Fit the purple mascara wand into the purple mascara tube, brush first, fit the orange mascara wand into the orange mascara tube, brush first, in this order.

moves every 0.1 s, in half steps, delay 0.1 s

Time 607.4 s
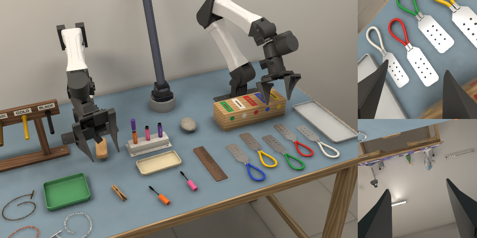C533 R441677477545532416588499547075 L577681542514583446417540539075

hold
L493490498499510492500
L481476493498528480493
L463466489497548465500
L443456485495568451496
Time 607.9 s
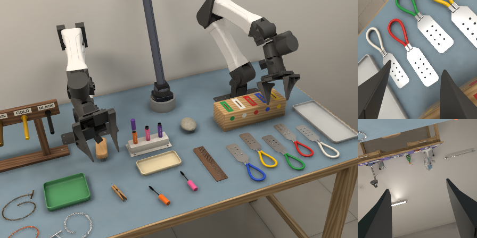C533 R441677477545532416588499547075 L575681542513583446421542544068

L428450479494580441500
L419452477492588435495
L413462477493590433500
L411470476493590431496
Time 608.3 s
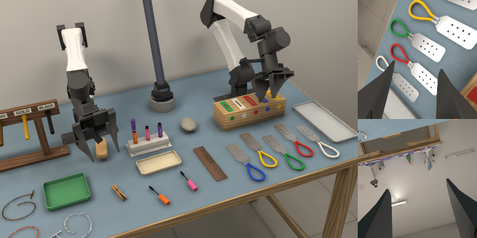C533 R441677477545532416588499547075 L564676539510579439452557566059

L408472475488590430500
L406472469485590427495
L406470467480588429500
L404468463477586428496
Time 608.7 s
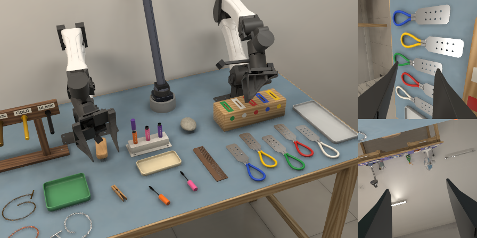C533 R441677477545532416588499547075 L548675537502576435499565576050

L401470460473584429500
L399472460471584429495
L395474460468584431500
L391474461466582431497
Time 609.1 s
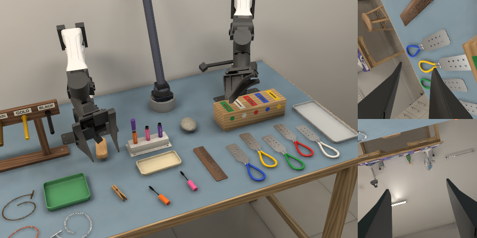C533 R441677477545532416588499547075 L533674535494571430545565562041

L389474462463582430500
L387472460459582431500
L385472463457582432500
L384474463456582432500
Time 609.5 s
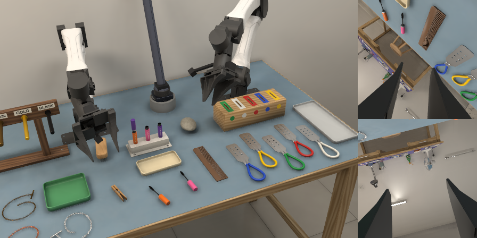C533 R441677477545532416588499547075 L515674533483566427583550526038

L382476466454580433500
L378480465452580433497
L378482467450578436500
L382484470451576438500
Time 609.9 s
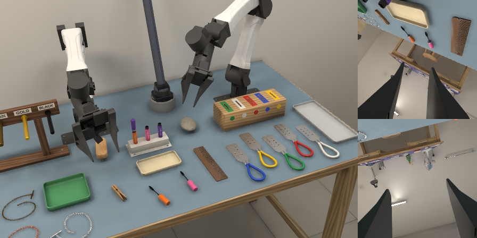C533 R441677477545532416588499547075 L498675532473561425596526487035

L388486472456566447500
L394488477464552459500
L405490478472536471500
L414492481479524481500
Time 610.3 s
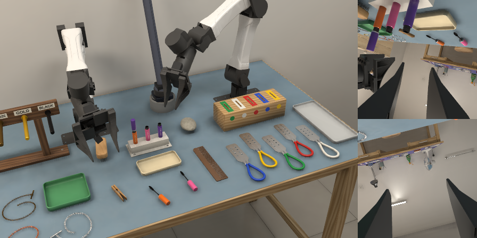C533 R441677477545532416588499547075 L486676531466558426592506462035

L432494484
L452492486490508495500
L469490487
hold
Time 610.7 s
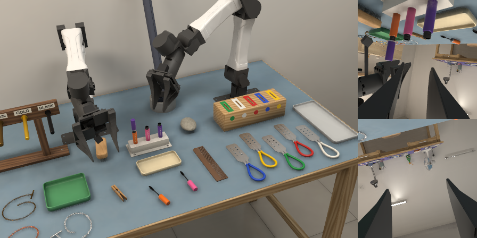C533 R441677477545532416588499547075 L479677531464558426590500456035

hold
hold
L484488488
L470494486497498503500
L454502481501494504500
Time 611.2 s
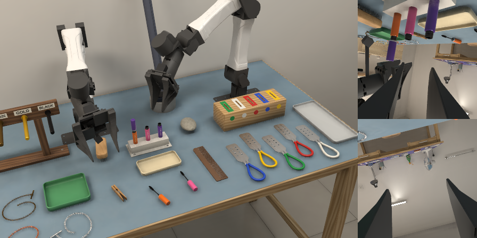C533 R441677477545532416588499547075 L479677531464557426590500456035

L436516476504494501500
L419528471508492499500
L409534466510494497500
L408534460
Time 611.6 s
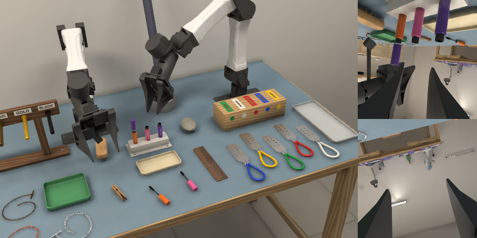C533 R441677477545532416588499547075 L472679528465559427590500457035

L417526442504500501500
L430514430501502504500
L449508430
L461504437
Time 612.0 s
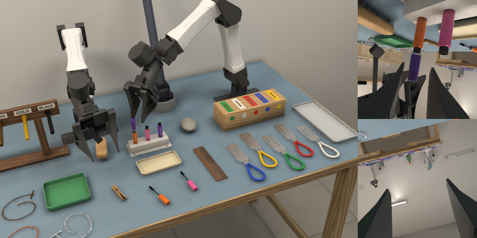C533 R441677477545532416588499547075 L460683521466561428591501458035

L474500450
hold
L483498480497504503500
hold
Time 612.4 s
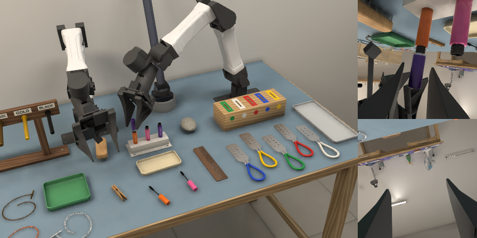C533 R441677477545532416588499547075 L459683516466560428591501458035

hold
L488496489497502503465
L488498489
hold
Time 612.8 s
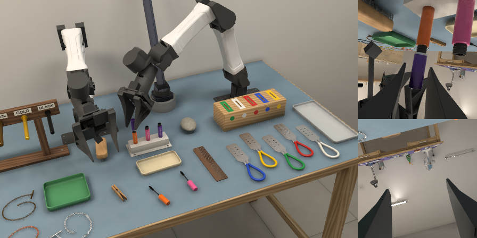C533 R441677477545532416588499547075 L458683515465560428591502458013

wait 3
L503472497499500496500
L515446502500498494500
L509424510
L503406516501500497500
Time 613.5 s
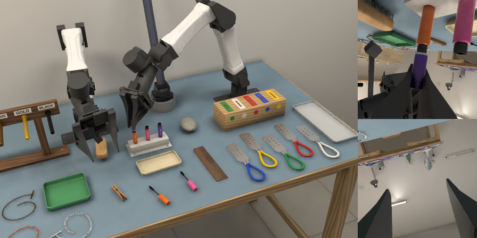C533 R441677477545532416588499547075 L458681515466561428591501458013

L500390513499500503500
L505382509495502506500
L530390514491502511500
L560406519488504514500
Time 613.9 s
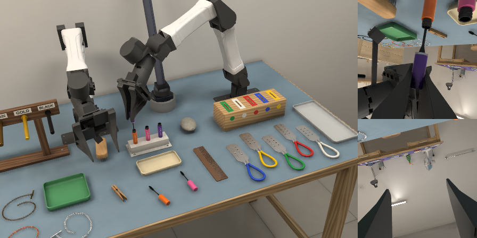C533 R441677477545532416588499547075 L458672516466561428590501457013

L594432533488504514500
L619466546489504512500
L616494543494502506500
L592514534496500501500
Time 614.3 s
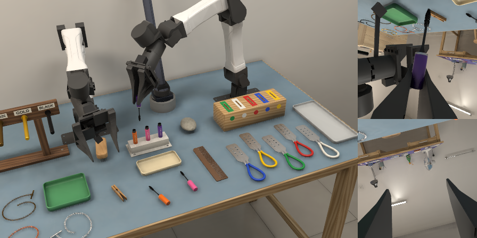C533 R441677477545532416588499547075 L472663521462555426590504458013

L555532520501502497500
L524546509506502492500
L509544503
L502532499505502494500
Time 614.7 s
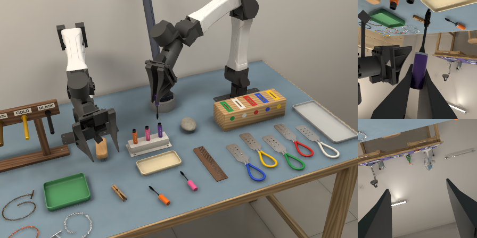C533 R441677477545532416588499547075 L479667524464557426591503458013

L499526498
hold
hold
hold
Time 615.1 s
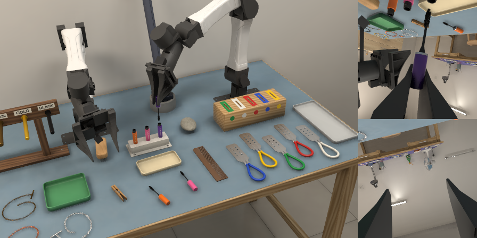C533 R441677477545532416588499547075 L479668524464558427591502458013

L499528498503502497500
L499536496505502494500
L499542496506502492500
L501548496508502491500
L498546492
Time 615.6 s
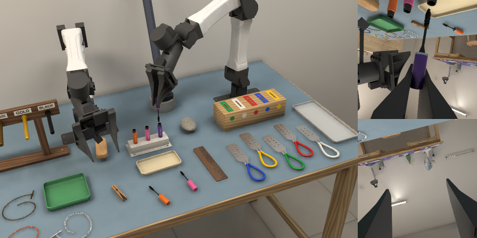C533 R441677477545532416588499547075 L478670523465559428591502458013

L495542491503502495500
L498544486499500498500
L500550485494496500500
L497560490493496504500
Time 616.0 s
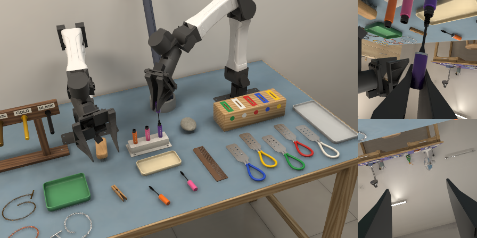C533 R441677477545532416588499547075 L478674523466561428591501458013

L495564497495496506500
L496556501497496503500
L497544503498498501500
hold
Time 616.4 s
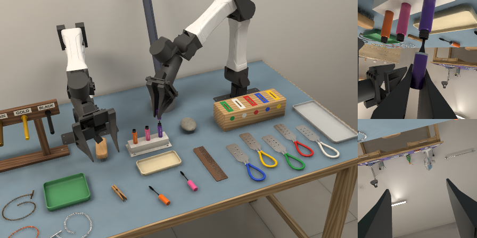C533 R441677477545532416588499547075 L478681524466560428591501458013

L500520500
hold
hold
L498518501497500499500
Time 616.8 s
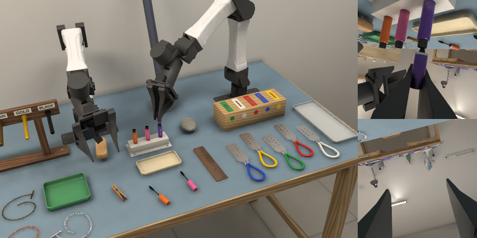C533 R441677477545532416588499547075 L478682524466560428591501458013

L498524501495500497500
L499530503494502495500
L503536503496502493523
hold
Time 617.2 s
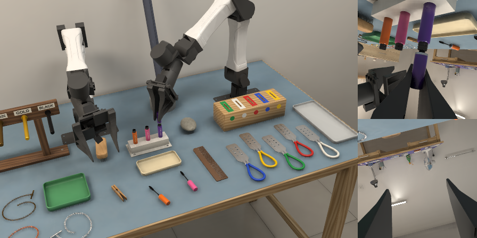C533 R441677477545532416588499547075 L478684524466559427591501458026

L503526501498500494500
L502520499
hold
hold
hold
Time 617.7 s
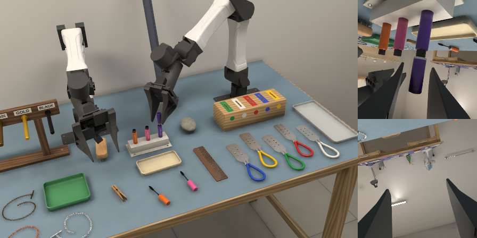C533 R441677477545532416588499547075 L478685524466559427591500458036

hold
R514506498515502508492 L517494522501498496500
R532512494530502516477 L530468541503496497500
R566518490546498527500 L536434554
R598518484558492536485 L538404561
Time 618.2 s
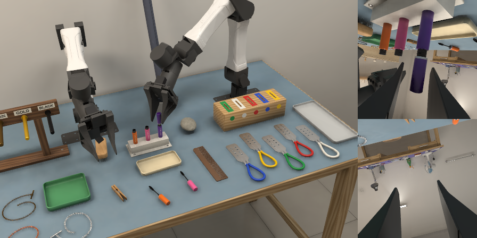C533 R447678476545543422587498549041 L480682527466559427590500457036

R620532483562486543500 L533394552501496502500
R628554487568482548500 L522402537499496503500
R622582493568478550500 L511424522497496503500
R610598497566474548500 L508452512499496503500
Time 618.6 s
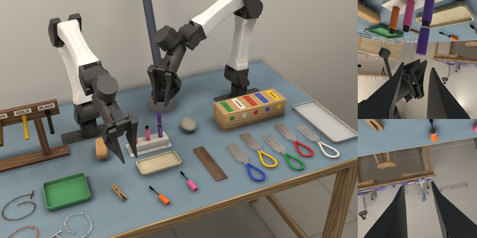C533 R465680471544564437582500557037 L482670532465557426591501458036

R589590491547478536500 L507472508
R572572482528484523500 L506482505
R546546486514490510500
R526524490506494505500
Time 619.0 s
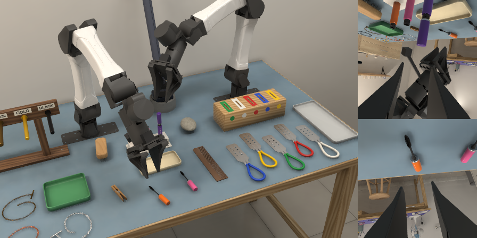C533 R477692469538581455577500564037 L483670533466559427591500458036

hold
hold
hold
hold
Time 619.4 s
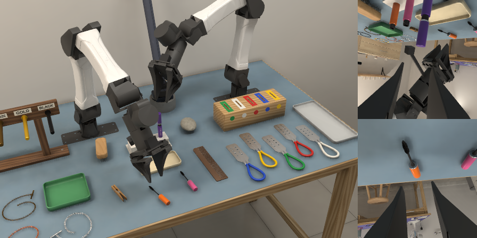C533 R478693469538581455577499564037 L483670533466559427591500458036

R510524484497496499500
R509550474
R509570468
R508580466497494499500
R509570463497496499500
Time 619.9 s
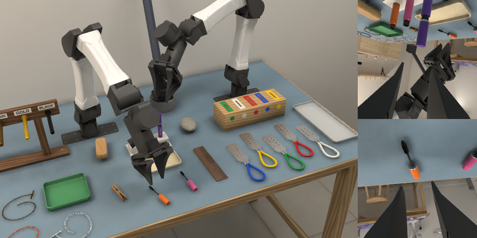C533 R479696466539580455576500565037 L483670533466559427591500458036

R516548459495498497500
R521532462494498495500
R523524466494498495500
R520516471
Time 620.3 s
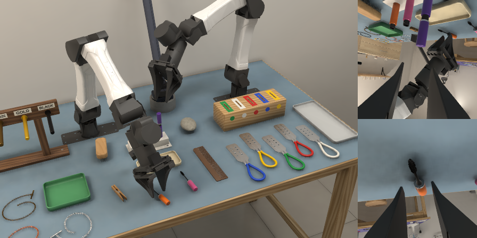C533 R479704463538581455576500565037 L483670533466559427591500458036

hold
R514502477496498495463
R511502482497498497500
hold
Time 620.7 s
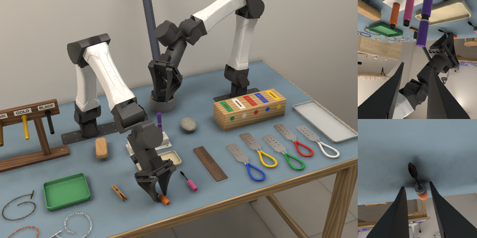C533 R480706462538580454576501565013 L483669533466559427591500458036

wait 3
R502478508501494496500 L497480503509498514500
R495450525504490492500 L498482507521498527500
R496410541499484484500 L503470503534496540500
R497370558495478472500 L510454499542492554500
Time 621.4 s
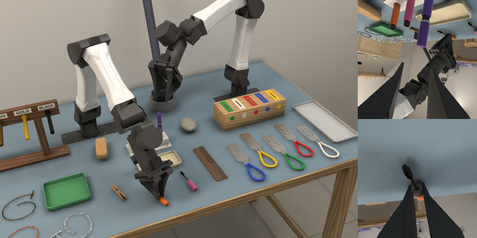C533 R480704463540580456575499566013 L483670533464561429591506459036

R501340577489476459500 L513438489547490563500
R502340600489472453500 L509426482551490570500
R499358624493470452500 L504424478554492571500
R493380645499468452500 L500426475558494572500
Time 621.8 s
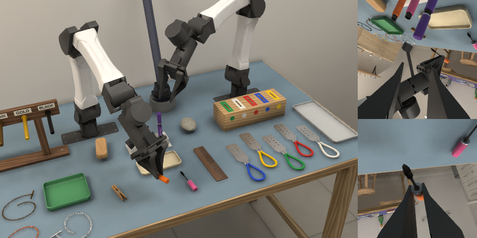C533 R480683469556568453569493572013 L487666529456563436590530469036

R488396661504468453500 L495434470562494571500
R486408668508468451500 L489446466567496567500
R484426660510472457500 L484462461574496563500
R483448646511476467500 L482474457578498559500
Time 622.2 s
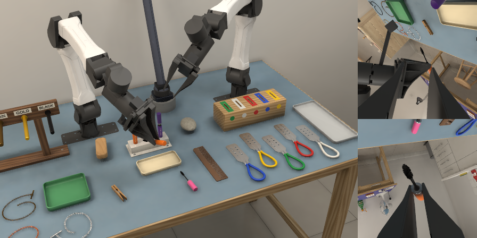C533 R478666487575552458557483581013 L489656521442561446578560483036

R483474619509484481500 L483478453576498554500
R483496591508492491500 L484480449568498548500
R486508561508498498500 L486484448553498536500
R487514540507500502500 L489488451538498526500
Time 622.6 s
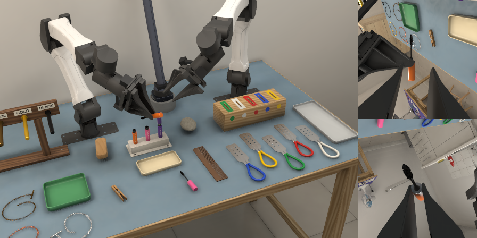C533 R477658503584541465546477586013 L488654511430560462563578507036

L491492465524500516500
L495492477514500510500
L496494489
hold
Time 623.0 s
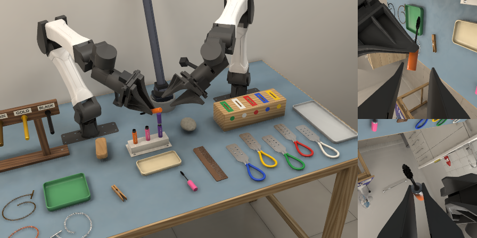C533 R476658504584541465547477585013 L487654507427559466558580513036

hold
hold
L483504474501496502500
L469508455497492503500
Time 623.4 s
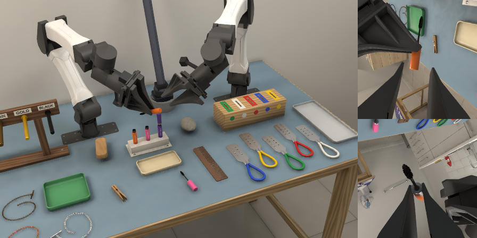C533 R476658504584541465547477585013 L487653507426558467558581513036

L457516444
L454522441
L454524447
L458520454
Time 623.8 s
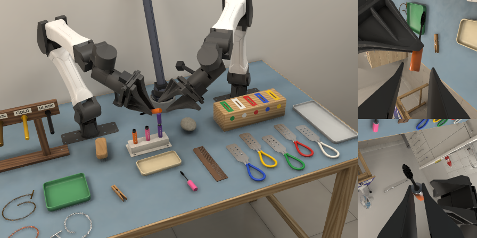C533 R476658504584541465547477585013 L482656502426558466557581514036

L465518461
L468516466
L474512470496498499500
hold
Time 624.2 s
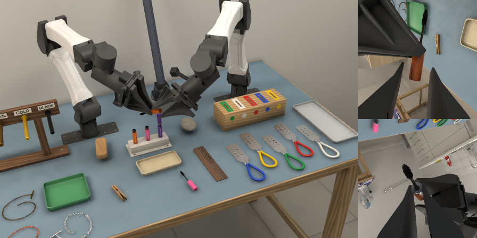C533 R476658504584541465547477585013 L479659499426558465557581514036

hold
L490500482496498501464
hold
hold
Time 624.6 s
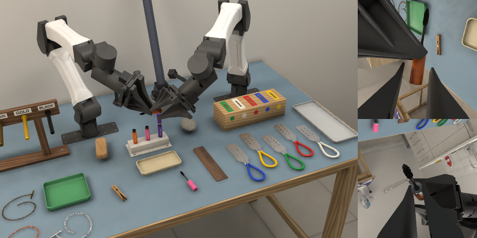C533 R476659504584541465547477585013 L478659498426558465557581514014

hold
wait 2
R496514508505500503522
hold
hold
